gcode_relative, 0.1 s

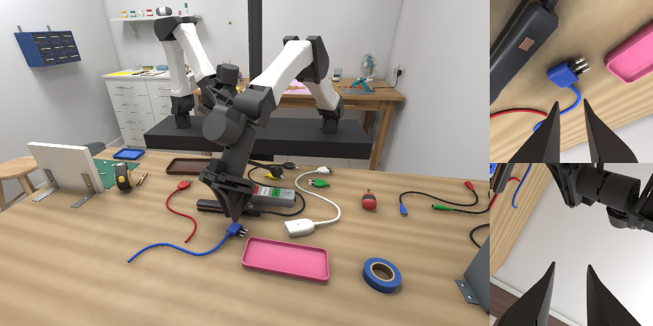R 345 -45 991, 99 -10 -7, 11 46 88, 34. L 573 28 851, 52 -25 -82, 65 74 18, 26. Camera 978 141 1227, -85 -17 -50, -17 98 -4

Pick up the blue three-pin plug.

T2 G91 G1 X0.3 Y-0.9 Z-0.4 A-2.2 B1.2 C3.1 S26.0
